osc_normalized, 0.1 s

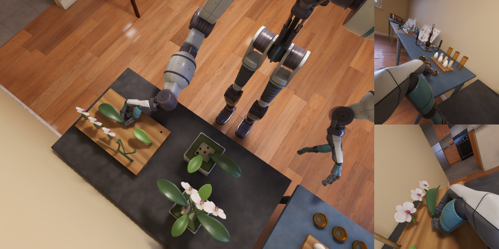R 666 -429 58, 88 -8 -47, -9 -100 -1, 0, tips 22 43 152, 25 70 155, 8 54 88. L 342 422 131, 74 -27 -61, -34 -94 0, 119, tips 21 22 147, 30 -138 149, 6 -138 150. Base. Camera 786 56 1147, -26 -19 -95, -59 81 0

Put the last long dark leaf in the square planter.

[0.000, 0.000, 0.000, 0.000, 0.000, 0.000, 0.99, 0.000, 0.000, 0.000, 0.000, 0.000, 0.000, 0.000, 0.002, -0.007, 0.000, 0.000, 0.000, 0.000, 0.000, 0.000, -1.00, 0.000, 0.000, 0.000, 0.000, 0.000, 0.000, 0.000, 0.000, 0.000, 0.000, 0.000, 0.000]
